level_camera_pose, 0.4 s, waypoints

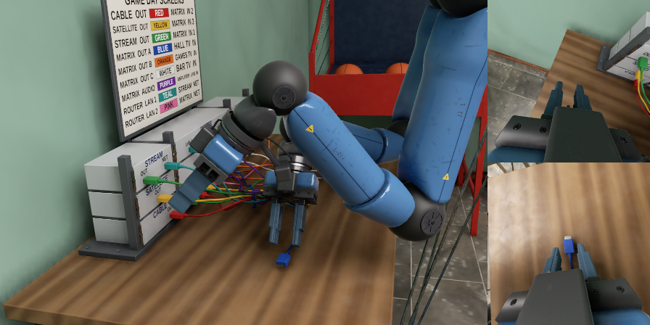R 53 407 813, -19 81 -56, -95 0 32, 32. L -108 270 692, -68 73 9, 14 0 99, 24. Base. Camera 446, -2 30 95, 100 6 0
R513602453481581444405500532032 L473567423432573509514500599024 B500500500

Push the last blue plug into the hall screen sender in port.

R512606450481581444406500533000 L473568423
